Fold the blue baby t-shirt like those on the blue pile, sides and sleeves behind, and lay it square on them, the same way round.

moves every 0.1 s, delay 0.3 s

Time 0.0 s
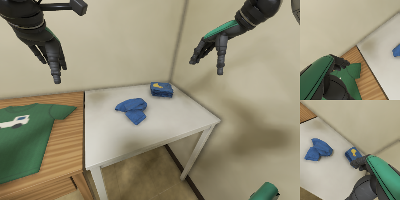C532 R553522349500600501456499590096t515488623i521606624m504606625r487607622l472604602e614530288 L437536337500600500544500410096t515512623i521394624m504394625r487393622l472396602e407526250 E473521

hold
E490507
E465525
E431548
E402569
E387579
E393576
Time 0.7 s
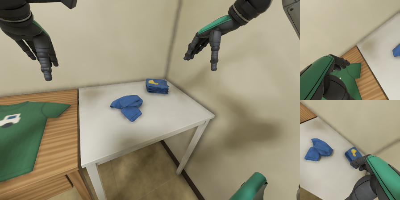C536 R540520354500600501447499585096t515488623i521606624m504606625r487607622l472604602e606528301 L425534330500600500553500415096t515512623i521394624m504394625r487393622l472396602e405524240 E467525

E418558
hold
hold
hold
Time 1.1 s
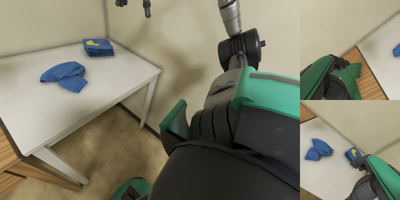C549 R481516361500600501416499554096t515488623i521606624m504606625r487607622l472604602e564523341 L388530290500600500584500446096t515512623i521394624m504394625r487393622l472396602e408520200 E441543

hold
hold
hold
hold
